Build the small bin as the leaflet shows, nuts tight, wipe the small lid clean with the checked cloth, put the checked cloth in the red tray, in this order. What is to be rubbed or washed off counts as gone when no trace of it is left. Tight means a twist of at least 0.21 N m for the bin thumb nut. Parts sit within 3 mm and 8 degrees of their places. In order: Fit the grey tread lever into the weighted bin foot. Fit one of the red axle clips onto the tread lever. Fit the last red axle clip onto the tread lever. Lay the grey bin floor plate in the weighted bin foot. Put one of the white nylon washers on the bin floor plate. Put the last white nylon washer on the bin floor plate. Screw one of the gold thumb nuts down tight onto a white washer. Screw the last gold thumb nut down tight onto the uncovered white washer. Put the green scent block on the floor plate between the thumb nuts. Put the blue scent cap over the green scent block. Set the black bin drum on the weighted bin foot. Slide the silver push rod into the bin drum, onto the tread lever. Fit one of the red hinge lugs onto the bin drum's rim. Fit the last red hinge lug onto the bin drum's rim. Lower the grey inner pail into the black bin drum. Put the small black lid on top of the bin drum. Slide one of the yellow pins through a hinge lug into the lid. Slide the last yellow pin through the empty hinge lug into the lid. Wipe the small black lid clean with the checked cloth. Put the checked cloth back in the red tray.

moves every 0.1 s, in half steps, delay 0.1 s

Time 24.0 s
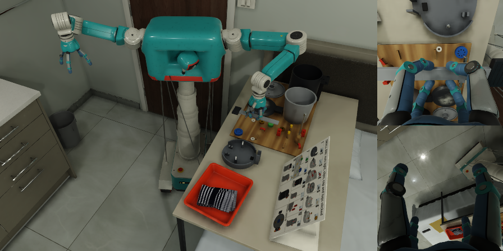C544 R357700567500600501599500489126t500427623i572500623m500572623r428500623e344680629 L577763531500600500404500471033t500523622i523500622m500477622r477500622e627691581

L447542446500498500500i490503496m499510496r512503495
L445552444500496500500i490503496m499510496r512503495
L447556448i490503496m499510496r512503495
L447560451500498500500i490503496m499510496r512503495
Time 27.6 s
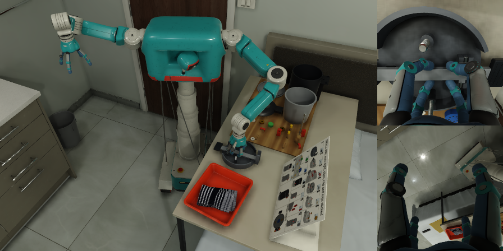C544 R357700566500600501599500489126t500427623i572500623m500572623r428500623e344680629 L555805508499600501406499466032t500523622i523500622m500477622r477500622e602722554

Li490503496m499510496r512503495
Lt500494498i494502498m499506498r508502497
Lt500499500i498500500m500502500r502500500
Lt500501500i501500500m500499500r499500500
Lt500502500i502500500m500498500r498500500
Lt500503500i503500500m500497500r497500500
Lt500506500i505500500m500495500r495500500
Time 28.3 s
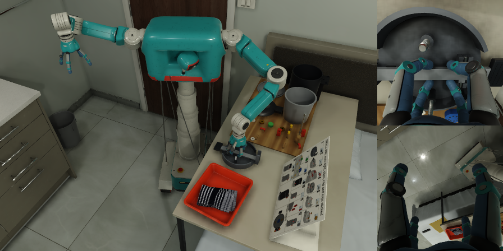C544 R357700566500600501599500489126t500427623i572500623m500572623r428500623e344680629 L555805508499600501406499466037t500525623i525500623m500475623r475500623e602722554

Lt500508500i508500500m500493500r492500500
Lt500506500i506500500r490500500
Lr490500501
Lr490500501
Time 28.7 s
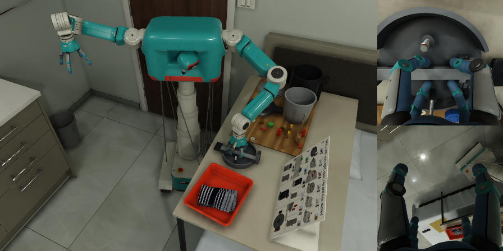C544 R357700566500600501599500489126t500427623i572500623m500572623r428500623e344680629 L555805508499600501406499466049t500531623i532500623m500468623r471500622e602722554

L497492503t500503501r490500502
L497470503r490500502
L497456503500500500500r491500502
L499468501t500501500r497500500
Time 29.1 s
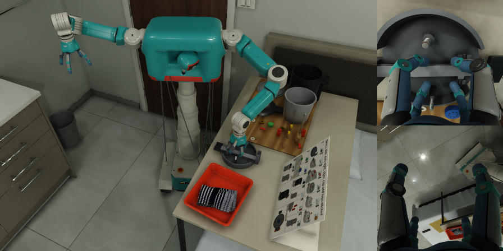C544 R357700566500600501599500489126t500427623i572500623m500572623r428500623e344680629 L555801508499600501406499466053t500533623i533500623m500467623r464500623e603721554

Lt500499500r504500500
Lr506500499
hold
L503488503500502500500t500495500i496500501m500504501r505500500
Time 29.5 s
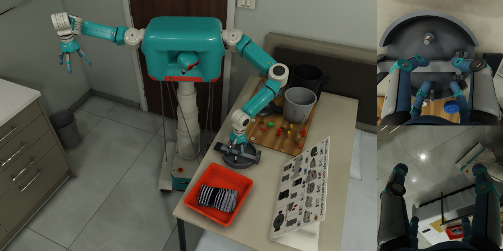C544 R357700566500600501599500489126t500427623i572500623m500572623r428500623e344680629 L555799508499600501406500466052t500533623i533500623m500467623r465500623e604719554

L509466508500512500500t500495500i496500500m500504500r505500500e513472504
L521446519499522499500i496500500m500505500r505500500
L538446541499530499500t500497499i496500499m500504499r504500499
L555460559500536500500t500499500i499500500m500501500r501500500
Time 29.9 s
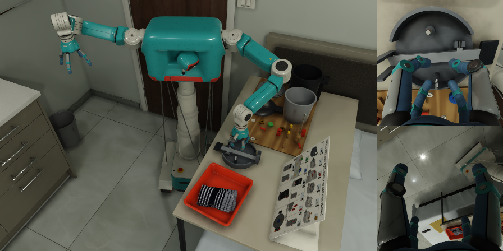C544 R357700566500600501599500489126t500427623i572500623m500572623r428500623e344680629 L558791511500600500403500477043t500528623i529500623m500471623r471500623e607714555

L566476567500536500500i499500500m500501500r501500500
L568488568500532500500
L568498568500530500500
L569502569500530500500
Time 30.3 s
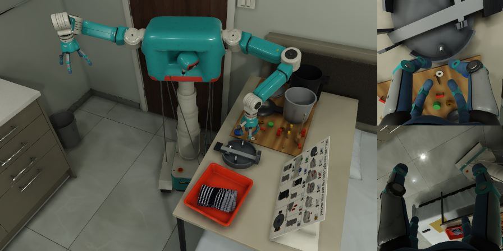C544 R357700566500600501599500489126t500427623i572500623m500572623r428500623e344680629 L572787525500600500400500503041t500527623i528500623m500472623r472500623e620706567

L569506569500530500500
L569510569501530499500
L568514568501530499500
L563516564500532500500
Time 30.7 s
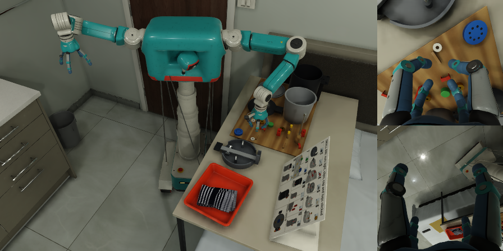C544 R357700566500600501599500489126t500427623i572500623m500572623r428500623e344680629 L587789540501600500403501525041t500527623i528500623m500473623r472500623e629699583

L553520554500534500500
L538520541500530500500
L521512522500518500500
hold
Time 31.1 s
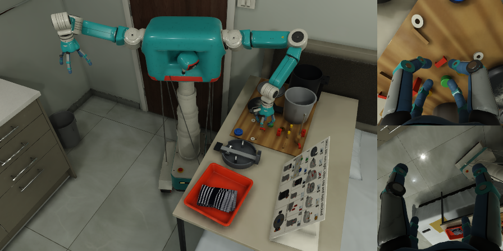C544 R357700566500600501599500489126t500427623i572500623m500572623r428500623e344680629 L597794551500600500412500547041t500527623i528500623m500473623r472500623e632694593

hold
hold
hold
hold
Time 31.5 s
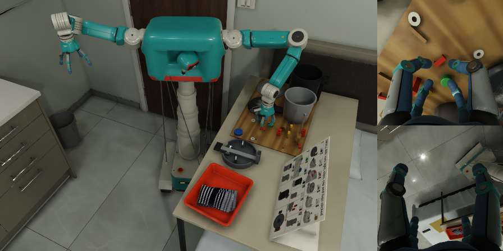C544 R357700566500600501599500489126t500427623i572500623m500572623r428500623e344680629 L597794551500600500412500548041t500527623i528500623m500473623r472500623e632694593

L499496499
hold
hold
L501516501500506500500
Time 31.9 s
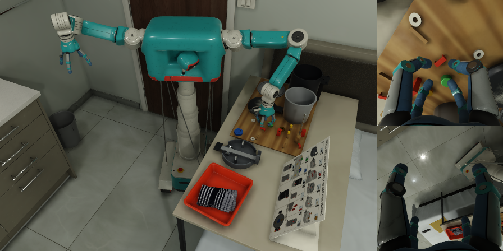C544 R357700566500600501599500489126t500427623i572500623m500572623r428500623e344680629 L597794551500600500412500547041t500527623i528500623m500473623r472500623e632694593

L501534501500510500500
L501540501
L501538501500504500500
L499532501
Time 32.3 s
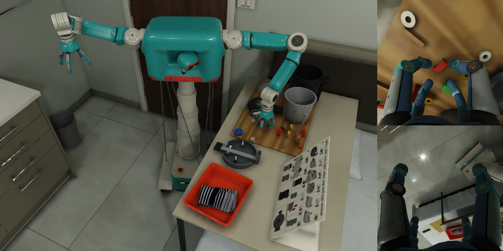C544 R357700566500600501599500489126t500427623i572500623m500572623r428500623e344680629 L597801550500600500414500552041t500527623i528500623m500473623r472500623e632698591

L500522503500500500500
L500512503
hold
hold
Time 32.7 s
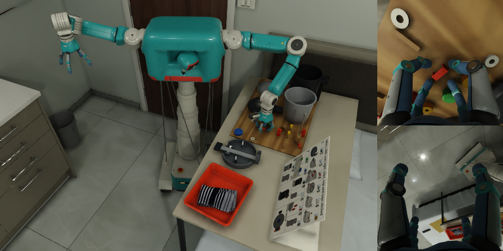C544 R357700566500600501599500489126t500427623i572500623m500572623r428500623e344680629 L597805551500600500415500552041t500527623i528500623m500473623r472500623e632702589

Lt500495500i496500500m500504500r504500500
hold
Lt500494500i495500500m500504500r505500500
Lt500495500i495500500m500504500r505500500
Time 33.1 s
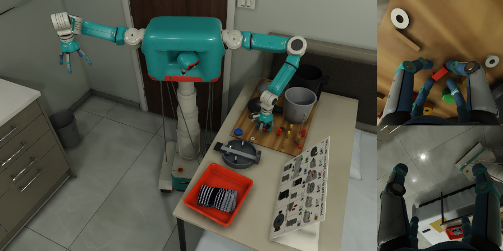C544 R357700566500600501599500489126t500427623i572500623m500572623r428500623e344680629 L597805551500600500415500552034t500523623i525500623m500475623r475500623e632702589

Lt500495500i495500500m500504500r505500500
Lt500495500i495500500m500504500r505500500
Lt500494500i495500500m500505500r505500500
Lt500500499i495500500m500499500r505500500
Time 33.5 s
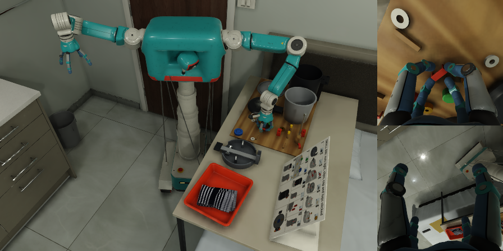C544 R357700566500600501599500489126t500427623i572500623m500572623r428500623e344680629 L597805551500600500415500552026t500518624i519500623m500478623r480500623e632702589

Li495500500r505500500
Li495500500m500500499r505500500
Li495500500r505500500
Li495500500r505500500
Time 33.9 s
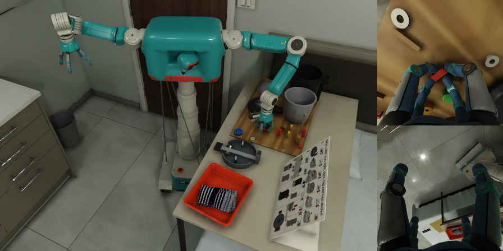C544 R357700566500600501599500489126t500427623i572500623m500572623r428500623e344680629 L597805551500600500415500552028t500519623i514500623m500477623r486500623e632702589

Li495500500r505500500
Li494500500r505500500
Li497500498m500502499r503500498
Lt500496498i492500495m500507497r508500495
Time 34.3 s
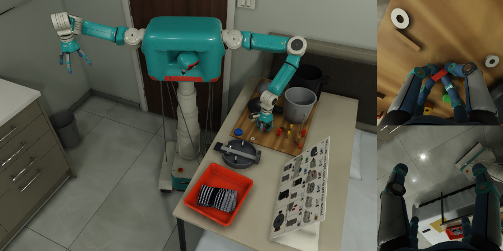C544 R357700566500600501599500489126t500427623i572500623m500572623r428500623e344680629 L597805551500600500415500552028t500519623i511500625m500478623r489500624e632702589

Lt500492497i487500492m500512495r512500492
Lt500491496i486500492m500513495r513500492
Lt500494497i488500493m500510496r511500494
Lt500496498i490500495m500508497r508500496
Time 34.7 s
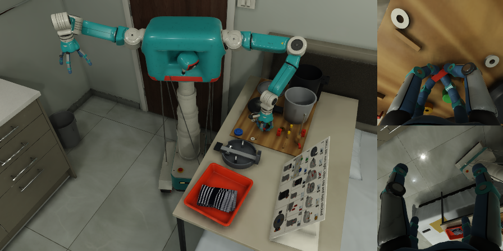C544 R357700566500600501599500489126t500427623i572500623m500572623r428500623e344680629 L597805551500600500415500552024t500517622i511500623m500480622r490500622e632702589

hold
Lt500495498
hold
L499492499
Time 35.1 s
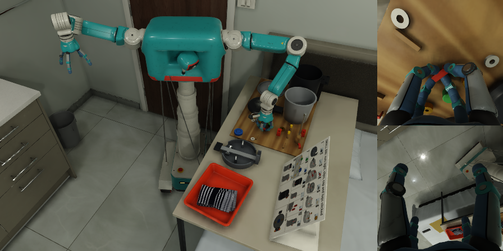C544 R357700566500600501599500489126t500427623i572500623m500572623r428500623e344680629 L597805551500600500415500552025t500518622i511500623m500480622r490500623e632702589

L493470496
L485450489500498500500
L459448473500496500500e492486482
L433458455500496500500
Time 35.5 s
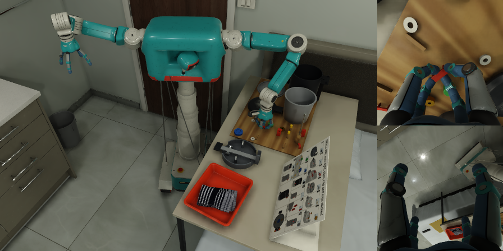C544 R357700566500600501599500489126t500427623i572500623m500572623r428500623e344680629 L595798549500600500414500551025t500518622i511500623m500480622r490500623e632699590

L419468447500496500500
L417474445500496500500
L419476447500496500500
L417478445500496500500
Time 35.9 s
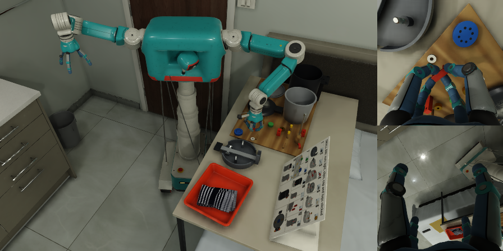C544 R357700566500600501599500489126t500427623i572500623m500572623r428500623e344679629 L577792537500600500413500549025t500518622i511500623m500480622r490500623e627703579

L416484444500496500500
L416490444500496500500
L419504447500494500500e439526433
L426520451500494500500
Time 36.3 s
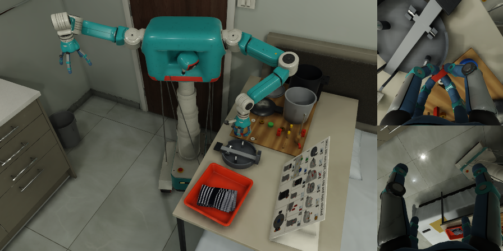C544 R357700566500600501599500489126t500427623i572500623m500572623r428500623e344679629 L559790525500600500411500546025t500518622i511500623m500480622r490500623e616709564

L445540465500496500500
L468550482
L488536495499498501500
hold
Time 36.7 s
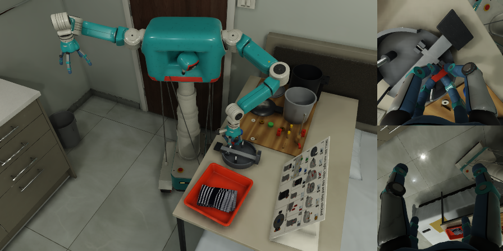C544 R357700566500600501599500489126t500427623i572500623m500572623r428500623e344680629 L549799518500600501410500543025t500518622i511500623m500480622r490500623e605717554

hold
hold
hold
hold
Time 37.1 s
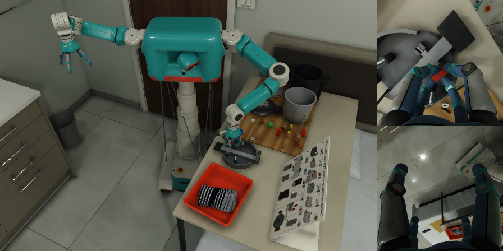C544 R357700566500600501599500489126t500427623i572500623m500572623r428500623e344680629 L549799518500600500410500543025t500518622i511500623m500480622r490500623e604718554

hold
L501498501
hold
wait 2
L497502503500496497500
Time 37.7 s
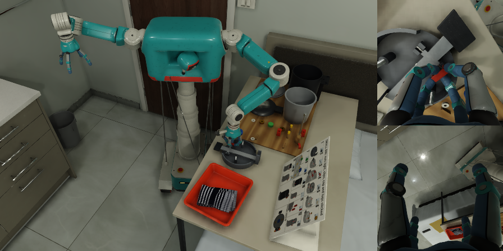C544 R357700566500600501599500489126t500427623i572500623m500572623r428500623e344680629 L549800518500600500410500543025t500518622i511500623m500480622r490500623e605718554

L494506503501492496500
L496504502
Li491501495r508501496
hold
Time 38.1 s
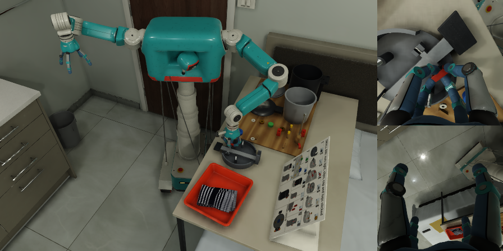C544 R357700566500600501599500489126t500427623i572500623m500572623r428500623e344680629 L549801518502600501408501539025t500518622i511500623m500480622r490500623e603719553

hold
L497498503495500493500
L494498503492500485500
L493498505491500483500
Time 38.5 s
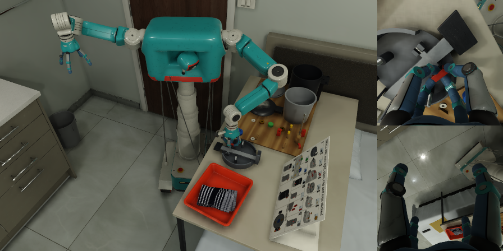C544 R357700566500600501599500489126t500427623i572500623m500572623r428500623e344680629 L548801518505600499408505539025t500518622i511500623m500480622r490500623e603719553

L494498503491500483500t500494498i491501496r507501497
L497500503
L499502501498500496500
L501504501t500494497i491501495r508501496
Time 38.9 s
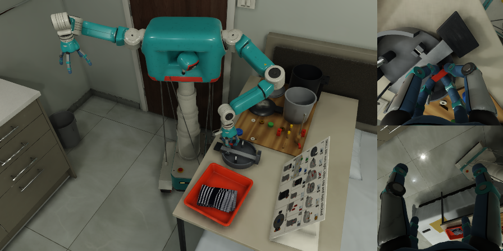C544 R357700566500600501599500489126t500427623i572500623m500572623r428500623e344680629 L547801518514599494409516539025t500518623i511500623m500480622r489500623e599719551

hold
L501500501
L503500500i492501496r508501496
L504498498501500501500
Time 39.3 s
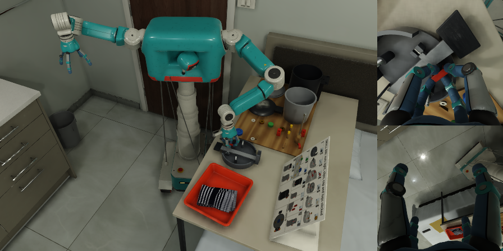C544 R357700566500600501599500489126t500427623i572500623m500572623r428500623e344680629 L548802518515599494409516539025t500518622i511500623m500479622r489500623e599720550

L504498498503500506500
L504498498505500513500
L506498500506500517500
L503498500508500515500
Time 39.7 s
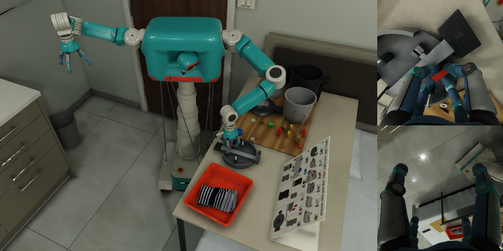C544 R357700566500600501599500489126t500427623i572500623m500572623r428500623e344680629 L548802518509600497409509539025t500518622i511500623m500480622r489500623e600720552

L503498500508500512500t500493497i490501495m500510496r509501495
L501498501503500508500i490501495r510501495
L499498501i490501495r510501495
L499498501t500494498i492501496m500509497r507501497
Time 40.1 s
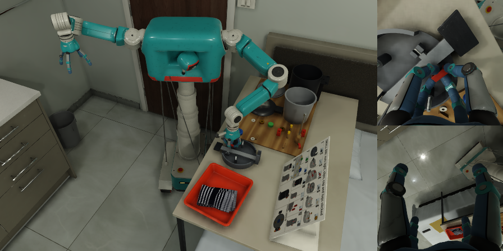C544 R357700566500600501599500489126t500427623i572500623m500572623r428500623e344680629 L549802518501600501408500540024t500518622i511500623m500480622r490500623e603720554

Li492501496r507501497
Lt500494497i492501496r508501496
Li492501496r508501496
Lt500496498i494501497m500507497r506501497
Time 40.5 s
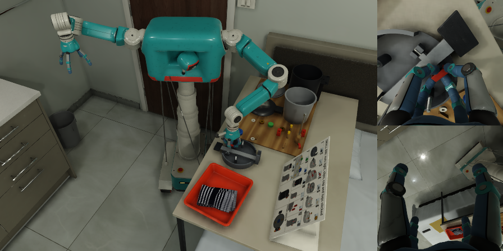C544 R357700566500600501599500489126t500427623i572500623m500572623r428500623e344680629 L548803518501600501408500540025t500517622i511500623m500479623r489500623e603720554

Lt500499499i498500499m500502499r502500499
Lt500501500i501500500m500499500r499500500
Lt500502500i502500500m500498500r498500500
Lt500503500i503500500m500497500r497500500
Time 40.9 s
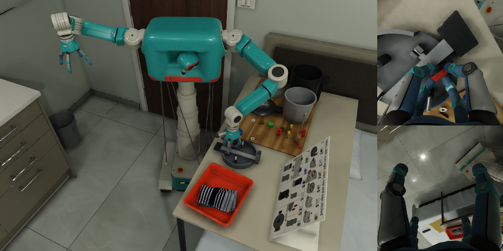C544 R357700566500600501599500489126t500427623i572500623m500572623r428500623e344680629 L548803518501600501408500540027t500519622i512500623m500478623r488500623e603720554

Lt500504500i504500500m500496500r496500500
Lt500504501i511500500m500496500r489500500
Lt500502501m500498500
Li507500500m500502500
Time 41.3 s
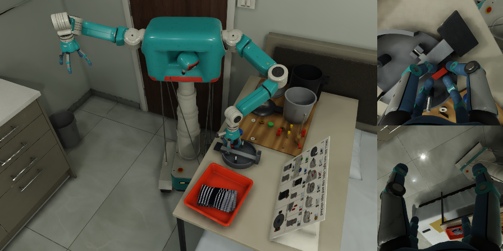C544 R357700566500600501599500489126t500427623i572500623m500572623r428500623e344680629 L548803518501600501408500540035t500523623i518500623m500474623r482500623e603720554

hold
L500494500
L500482503
L500472503
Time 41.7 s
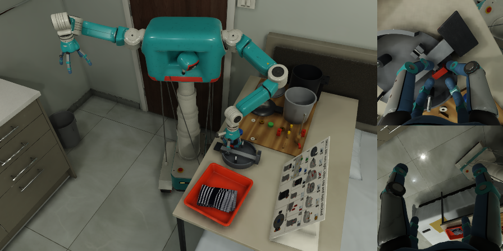C544 R357700566500600501599500489126t500427623i572500623m500572623r428500623e344680629 L548802518501600501408500540033t500523623i523500623m500476623r477500623e603720554

L501478501
hold
hold
Lt500495500i495500500m500503500r504500500
Lm500511500r511500500
